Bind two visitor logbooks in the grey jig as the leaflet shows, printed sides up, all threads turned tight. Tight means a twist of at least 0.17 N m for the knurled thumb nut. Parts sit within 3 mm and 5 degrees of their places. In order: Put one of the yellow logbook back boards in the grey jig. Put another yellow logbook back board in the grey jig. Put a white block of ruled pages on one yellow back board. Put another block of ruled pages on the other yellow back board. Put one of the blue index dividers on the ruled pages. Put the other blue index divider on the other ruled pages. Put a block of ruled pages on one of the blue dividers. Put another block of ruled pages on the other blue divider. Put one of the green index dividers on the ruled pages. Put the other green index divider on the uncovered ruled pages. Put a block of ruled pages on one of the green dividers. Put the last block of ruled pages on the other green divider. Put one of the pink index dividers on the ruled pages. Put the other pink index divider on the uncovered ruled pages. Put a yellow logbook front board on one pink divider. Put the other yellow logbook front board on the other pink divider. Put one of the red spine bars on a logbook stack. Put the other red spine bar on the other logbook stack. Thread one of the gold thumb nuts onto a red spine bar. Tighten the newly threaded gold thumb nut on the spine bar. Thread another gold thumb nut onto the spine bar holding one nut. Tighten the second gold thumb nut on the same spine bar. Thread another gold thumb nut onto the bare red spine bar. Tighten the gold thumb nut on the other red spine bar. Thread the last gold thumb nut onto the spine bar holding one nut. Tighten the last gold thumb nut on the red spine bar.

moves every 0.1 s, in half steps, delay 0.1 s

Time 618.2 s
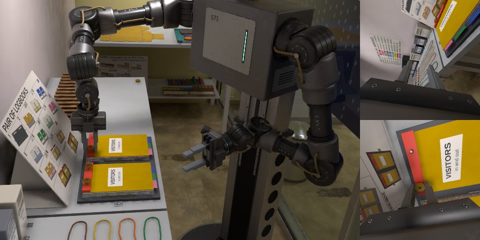C527 R432680541500600500600500494024e421587595 L510661497419510443508600505040e619667510

R500500500500612500500e500512504
R500500500500612500500e500498500
R500500500500606500500e499496502
R500500500500566500500
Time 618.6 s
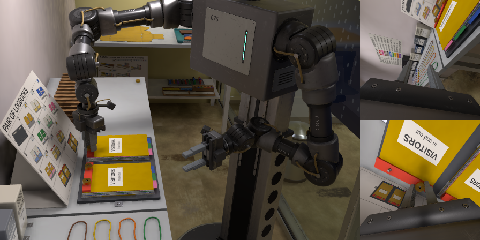C527 R432680541500600500564500423024e421588595 L510661497419510443508600505040e619667510

R500500500500524500500
hold
hold
R500500500500500500510
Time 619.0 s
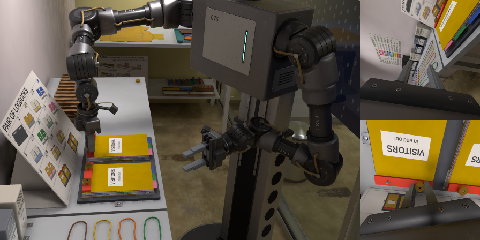C527 R432680541500600500547500412024e421588595 L510661497419510443508600505040e619667510

R500500500500500500509
hold
hold
R502500501500492500500
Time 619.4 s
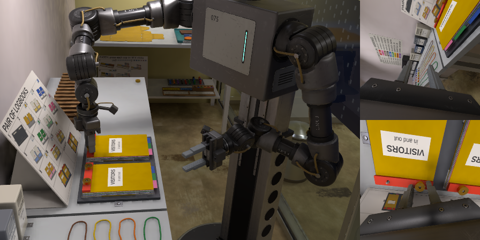C527 R432680541500600500547500412033e421588595 L510661497419510443508600505040e619667510

R502500501500454500500
R500500500500412500500e500484496
R500500500500392500500
R501498498500388500500e500474489
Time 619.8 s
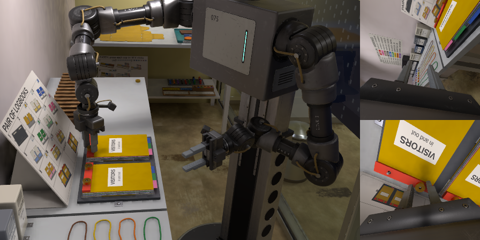C527 R432680541500600500585500448033e421586595 L510661497419510443508600505040e619666509

R501500498500388500500
R500498500500388500500
R499500502500386500500
R500500500498388499500e501476492
